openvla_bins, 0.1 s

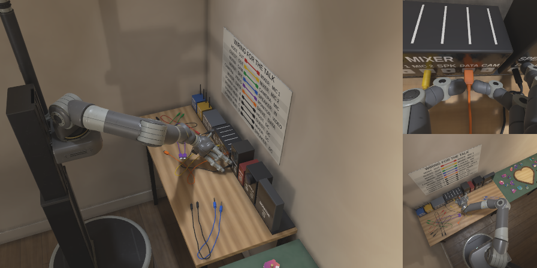R 101 111 1959, 72 41 56, 27 58 -77, 9, tips 0 -18 158, 30 96 176, 0 14 161, -30 96 176. Base. Camera 1382, -1 -77 -64

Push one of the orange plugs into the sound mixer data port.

127 128 128 128 128 128 0 128 128 128 128 128 128 128 128 128 128 128 128 128 128 128
